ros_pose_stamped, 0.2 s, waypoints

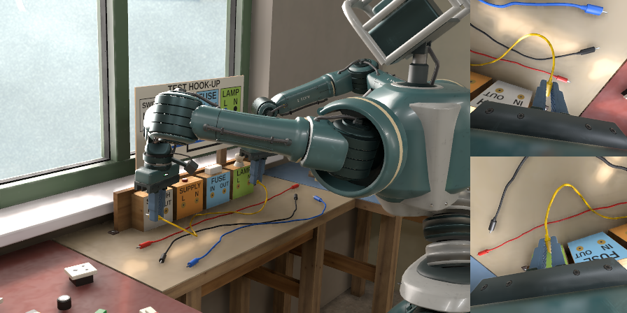R 528 -143 76, 11 -2 -99, 16 99 0, 10. L 529 247 72, 4 0 -100, -14 99 -1, 10. Base. Camera -407 1124 554, 60 -76 -25, -78 -63 3
right_pose: {position: {x: 0.5275, y: -0.1427, z: 0.0762}, orientation: {x: 0.081, y: 0.995, z: -0.004, w: 0.054}}
right_gripper: {position: 0.0103}
left_pose: {position: {x: 0.5286, y: 0.2468, z: 0.0720}, orientation: {x: -0.068, y: 0.997, z: -0.002, w: 0.022}}
left_gripper: {position: 0.0103}
base: {forward: 0.0000, left: 0.0000, turn_left: 0.000}

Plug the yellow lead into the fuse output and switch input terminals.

right_pose: {position: {x: 0.5401, y: -0.1287, z: 0.0615}, orientation: {x: 0.016, y: 0.998, z: -0.001, w: 0.054}}
right_gripper: {position: 0.0000}
left_pose: {position: {x: 0.5403, y: 0.2357, z: 0.0568}, orientation: {x: -0.010, y: 1.000, z: -0.005, w: 0.026}}
left_gripper: {position: 0.0000}
